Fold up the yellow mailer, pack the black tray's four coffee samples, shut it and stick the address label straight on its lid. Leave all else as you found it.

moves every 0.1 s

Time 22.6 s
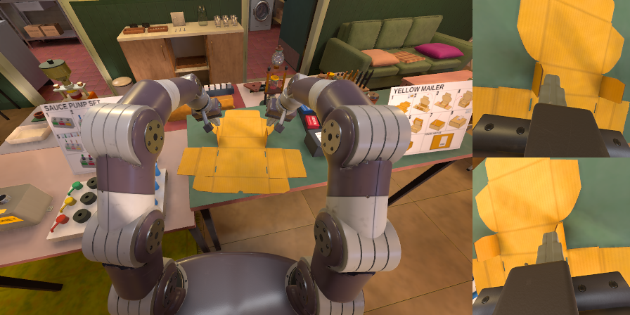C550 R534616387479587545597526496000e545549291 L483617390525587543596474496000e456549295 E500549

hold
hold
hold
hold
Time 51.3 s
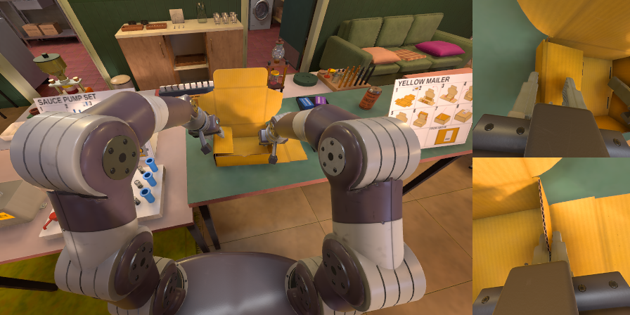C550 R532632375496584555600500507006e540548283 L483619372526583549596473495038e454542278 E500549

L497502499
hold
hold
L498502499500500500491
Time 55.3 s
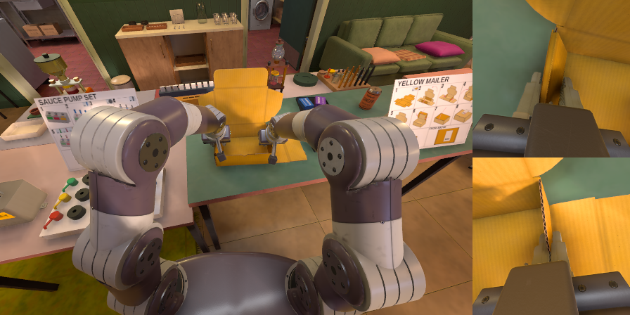C550 R532633376496583555600500507006e540548283 L484630374498587549600499506031e462545286 E500549

hold
R497505499 L494508499499500501490
R497507499500499500500 L491507499499500501469
L491505499500500501500
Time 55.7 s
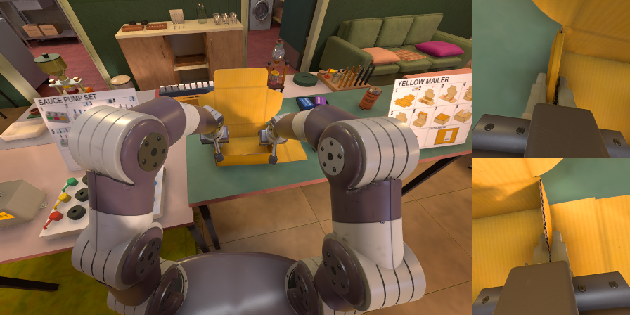C550 R533633376496583555600500508006e541548283 L483631374499587549600499505015e461545286 E500549

L493505500501499501500
L493504500503499502500
R496507498 L492503501505499502500
L493502502507499502500
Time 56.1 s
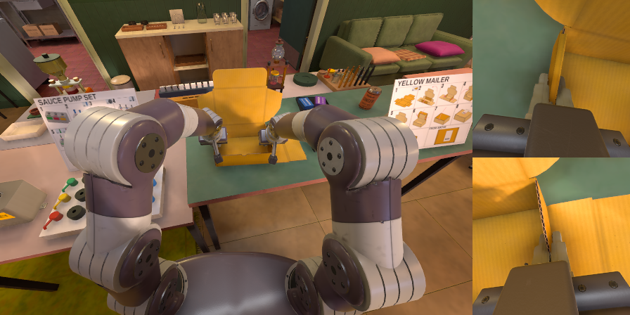C550 R533633376497583555600499507006e540548283 L481631374497586552600499506012e461545285 E500549

L493502503508500502500
L493502503508500501500
R495507497500500502500 L494501502508500500500
L494501502
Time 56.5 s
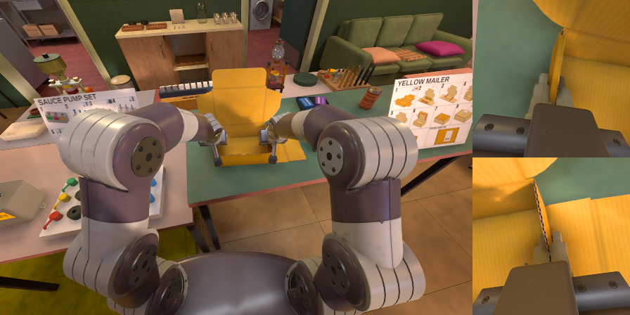C550 R533633376497583555600499507006e540548283 L481631374497582557600500506012e460545283 E500549

hold
L495502502
hold
R497501499500500500500
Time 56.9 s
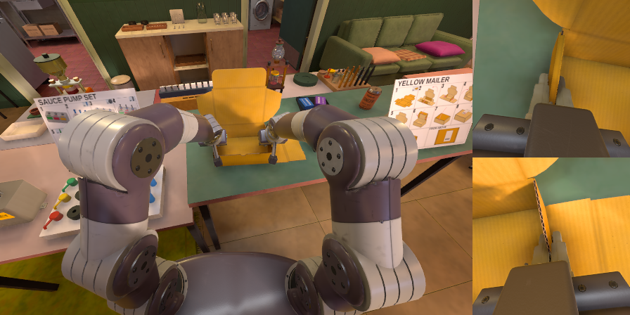C550 R533633376498583555600497507007e540548283 L481631374497581558600500505011e460545283 E500549

hold
hold
hold
hold
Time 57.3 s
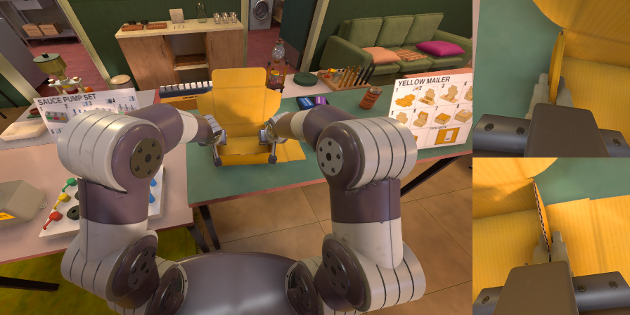C550 R533633376498583555600497507007e540548283 L480630374497581559600500505011e460545282 E500549

R497501498500500500500
hold
hold
hold
R498501498500500500515 L498503498498499500507
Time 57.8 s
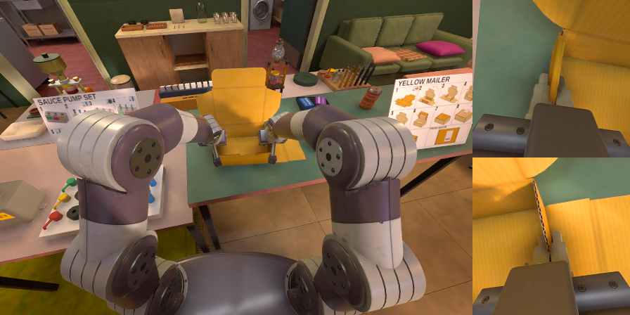C550 R533633376498583555600497507007e540548283 L480630374497581559600500505011e460545282 E500549

L499503497494499500500
L500506496494500499500
R497499498500500501500 L500507498497500499507
R496489496500499503500 L499509498
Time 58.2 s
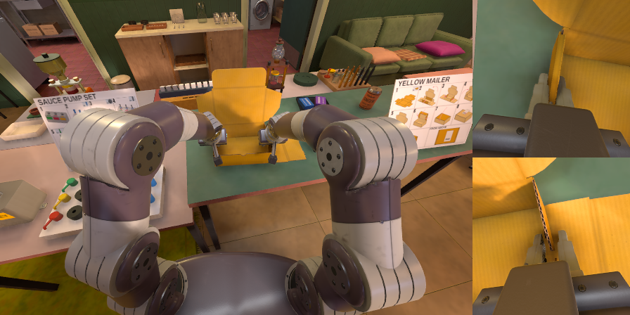C550 R533632376498583555600498507022e540548283 L481631374497583555600500506012e460545284 E500549

R497479494 L499511498
R497473495 L498514498
R497470496 L498515498
R497468496 L498515499
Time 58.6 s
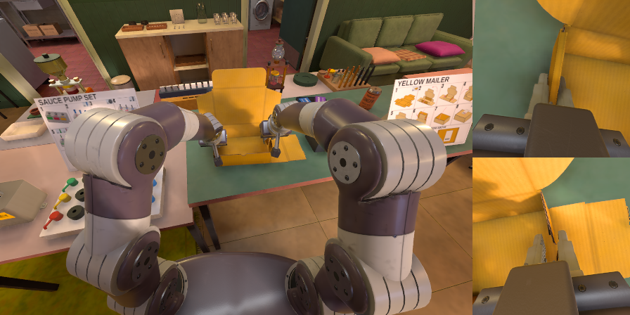C550 R533621374495583555600500508022e541545277 L481632374497584555600500506013e461545285 E500549

R498470496 L498515499
R498482498 L498516500
R498495499 L498517499
R498502500500501500500 L498517500
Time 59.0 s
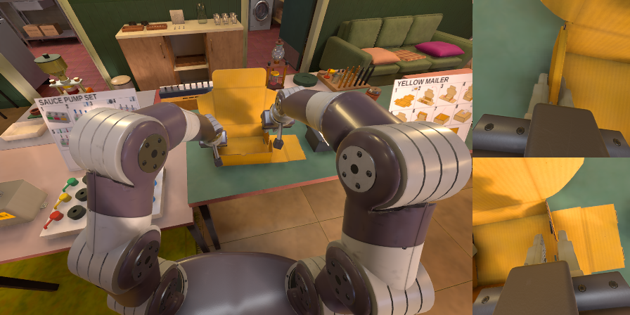C550 R533612373496583555600500508022e542543274 L481633374497584555600500506013e461546286 E500549

R498502500 L498516500
hold
hold
hold
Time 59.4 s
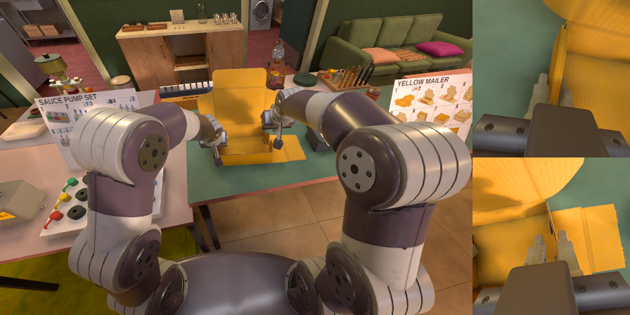C550 R533612374496583556600500507022e542543274 L481634374497584554600499506013e461546286 E500549

hold
hold
R498502500
hold
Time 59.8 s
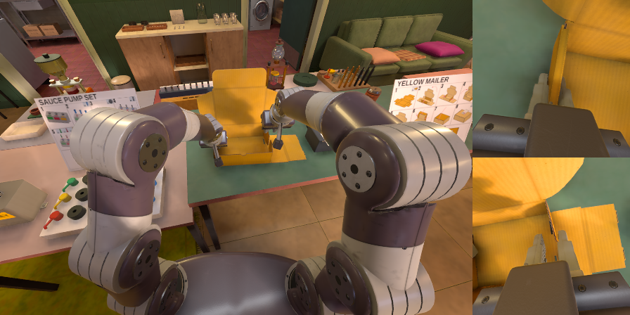C550 R533612374496583556600500507022e542543274 L481634374497584554600499506012e461546286 E500549

R498501500
hold
hold
hold
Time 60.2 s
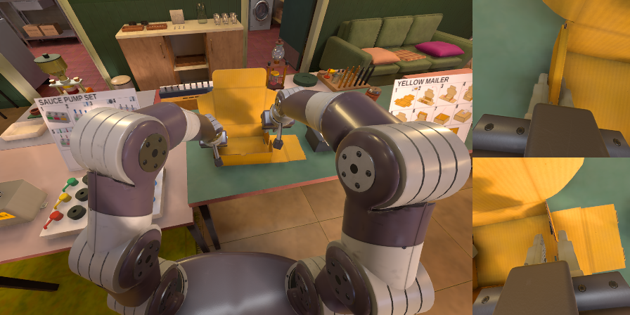C550 R533612374496583556600500507022e542543275 L481634374497584554600499506012e461546286 E500549

hold
L498517500
L498520499
L498520499501500501507
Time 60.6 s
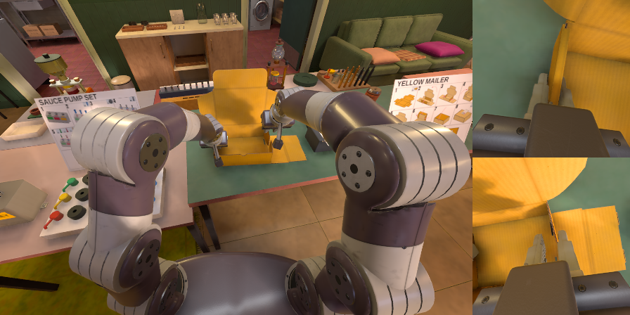C550 R533612374496583556600500507022e542543275 L482634374498585553600499505013e461546287 E500549

hold
hold
hold
R498501500
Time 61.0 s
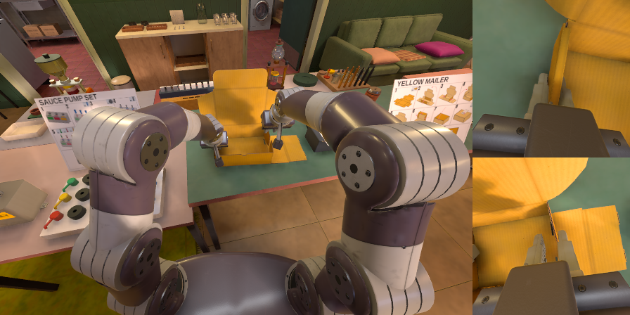C549 R533612374496583556600500507022e542543275 L482634374498585553600499506013e461546287 E500549

hold
hold
R519496501500500500478 L497509500501500500490
R539491501 L496502498
R537494494497499505500 L488500497501502497500
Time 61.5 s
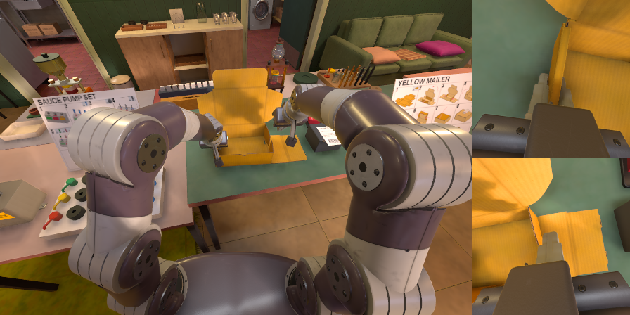C550 R544610373494584555600502507000e544542272 L481634372499585552600498506012e461546285 E500549

R526500486495497510500 L478500495501504495500
R520504482494496512500 L472500493501504493500
R519508481493496513500 L471501493501503493500
R516512480493496514500 L470502494500503494500
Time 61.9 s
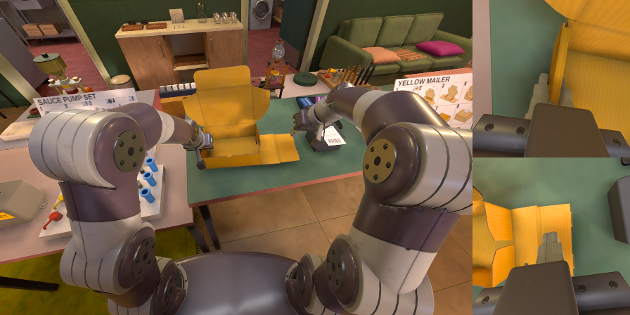C550 R553612366474585546597523512000e549543272 L470634370509585552599489500012e455543282 E500549

R512518480494497513500 L472503494500504494500
R504528483496497511500 L477503494500504493500
R496537488498497510500 L484503496500503493500
R493538494499498507500 L491502498501501496500
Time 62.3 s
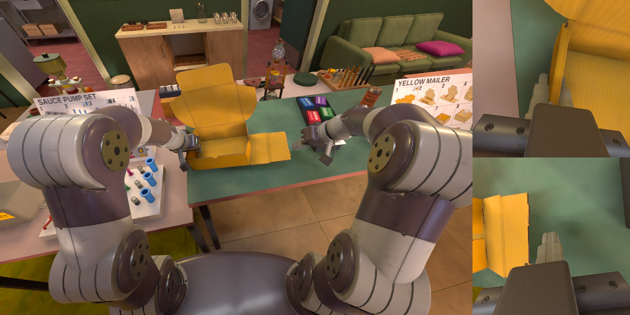C550 R555625360458581540591540515000e554545276 L462634369520584551598479496012e450544281 E500549

R491533498500498505500 L496502498
R478519502500498503500
R467504504500499502500 L498503498500500500500
R473491503500499502500 L497504498500500505500
